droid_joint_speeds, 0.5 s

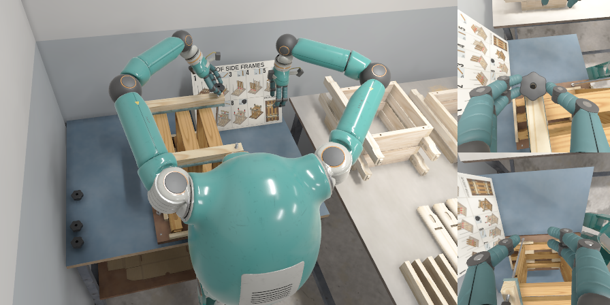R joints 109 71 -83 104 111 -90 -124, 436 -216 375, 0 1 -100, -100 0 0, 44, tips 0 -31 146, 12 30 147, -12 30 147. L joints 112 44 -91 70 140 -68 31, 520 -13 389, -10 -54 -84, -99 17 0, 36, tips 0 27 145, 12 -26 146, -12 -26 146. Torso joints 485. Base. Camera -586 288 1360, 62 -21 -76, -24 -97 7

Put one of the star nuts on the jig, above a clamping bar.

[0.00, 0.00, 0.00, 0.00, 0.00, 0.00, 0.00, 0.65, 0.000, 0.000, 0.000, 0.000, 0.000, 0.000, 0.000, 0.000, 0.000, -0.01, 0.00, 0.00, 0.02, -0.01, 0.02, 0.01, 0.83, 0.000, 0.003, 0.000, 0.000, 0.004, -0.001, 0.000, 0.000, 0.000, 0.000, 0.000, 0.000, 0.000]
